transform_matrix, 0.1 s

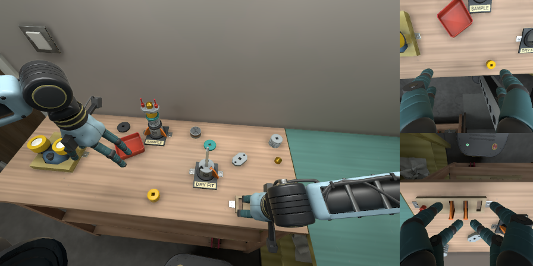R 307 -127 923, 24 2 -97, -6 100 1, 81, tips 18 -49 131, 19 49 131, -19 14 131, -19 -14 131. L 340 310 1059, 0 0 -100, 0 -100 0, 112, tips 19 66 131, 19 -66 131, -19 -66 131, -19 66 131. Base. Camera 126 12 1483, 60 9 -79, 15 -99 0
right matrix: -0.969 -0.064 0.240 0.307 -0.061 0.998 0.021 -0.127 -0.241 0.006 -0.971 0.923; gripper: 0.081; thumb: 0.018 -0.049 0.131; index: 0.019 0.049 0.131; middle: -0.019 0.014 0.131; ring: -0.019 -0.014 0.131
left matrix: 1.000 0.000 -0.002 0.340 0.000 -1.000 -0.001 0.310 -0.002 0.001 -1.000 1.059; gripper: 0.112; thumb: 0.019 0.066 0.131; index: 0.019 -0.066 0.131; middle: -0.019 -0.066 0.131; ring: -0.019 0.066 0.131
base: 0.000 0.000 0.000

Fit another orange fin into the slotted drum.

right matrix: -0.969 -0.061 0.238 0.307 -0.058 0.998 0.019 -0.128 -0.238 0.004 -0.971 0.917; index: 0.019 0.048 0.131; middle: -0.019 0.015 0.130
left matrix: 1.000 0.000 -0.001 0.340 0.000 -1.000 -0.001 0.310 -0.001 0.001 -1.000 1.059
